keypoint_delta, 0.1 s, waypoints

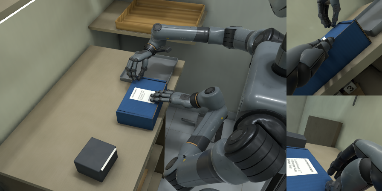R -64 782 959, -22 80 -57, -77 -50 -41, 10, tips 17 33 124, 25 60 125, 6 60 125, -14 61 121. L 94 857 817, -34 93 13, 84 36 -40, 29, tips 57 -103 74, 33 -144 95, 6 -154 99, -22 -145 96. Base. Camera 880, -3 68 73, 100 4 0

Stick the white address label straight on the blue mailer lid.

R500502501506503502497498497t498494500i500500500m500500500r500500500 L499506500498499502505503498t500500499i500501501m500502502r501501501 B500500500
